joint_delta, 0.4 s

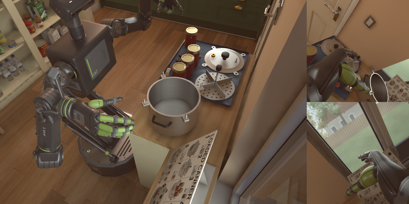R joints 50 55 12 120 59 -80 88, 478 -343 410, 69 68 -25, 72 -66 20, 96, tips 15 -12 123, 21 106 124, 4 106 125, -13 107 122, -28 104 102. L joints 12 65 56 132 94 -90 104, 342 328 349, 52 -81 -28, -79 -58 20, 96, tips 15 12 123, 23 -106 124, 6 -106 125, -10 -40 66, -21 -39 60. Torso joints 295. Base. Camera 737 -644 898, -31 57 -77, 90 43 -4

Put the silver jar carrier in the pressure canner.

R502501499503500498503500 L500497504499502496498500t500500500i500500500m500500500r500500500l500500500 B516482485
